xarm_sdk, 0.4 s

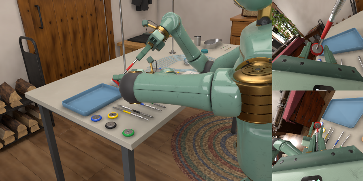R 591 -116 222, 40 71 -58, 52 -70 -49, 7. L 644 -21 146, 98 20 -7, 8 -66 -75, 44. Camera 108 762 536, 45 -78 -42, -88 -48 -5
right.set_servo_cartesian([590.6, -116.0, 221.7, -139.7, -40.7, 8.0])
right.set_gripper_position(54)
left.set_servo_cartesian([644.5, -21.0, 145.6, -95.4, -41.4, -74.9])
left.set_gripper_position(339)

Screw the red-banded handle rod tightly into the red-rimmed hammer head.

right.set_servo_cartesian([590.2, -115.1, 221.2, -139.7, -40.6, 8.0])
right.set_gripper_position(387)
left.set_servo_cartesian([644.2, -21.3, 146.2, -95.3, -41.7, -74.9])
left.set_gripper_position(264)
